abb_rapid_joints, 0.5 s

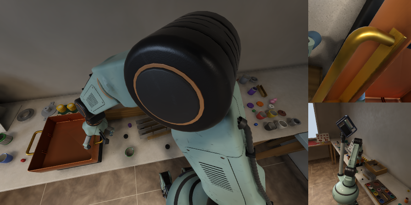R joints -50 25 108 11 30 -51, 289 435 115, -1 30 -95, -1 95 30, 108, tips 0 -62 147, 53 31 147, -53 31 147. Torso joints 275. Base. Head -10 55. Camera 44 197 674, 57 -10 -82, -17 -98 0
MoveAbsJ [-49.8,24.8,107.8,11.4,30.0,-50.9], vmax, fine, tool0;
g_MoveTo 107.8;
Set_thumb [0.0,-62.3,146.8];
Set_index [53.4,30.9,146.6];
Set_middle [-53.5,30.7,146.8];
Set_torso [274.8];
Set_base [0.0,0.0,0.0];
Set_head [-10.0,54.9];

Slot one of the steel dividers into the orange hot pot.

MoveAbsJ [-49.9,24.3,107.6,11.1,30.7,-50.6], vmax, fine, tool0;
g_MoveTo 108.7;
Set_thumb [0.0,-62.5,146.4];
Set_index [53.8,31.4,146.0];
Set_middle [-54.2,31.1,146.1];
Set_base [0.0,0.1,0.0];
Set_head [-9.9,55.0];
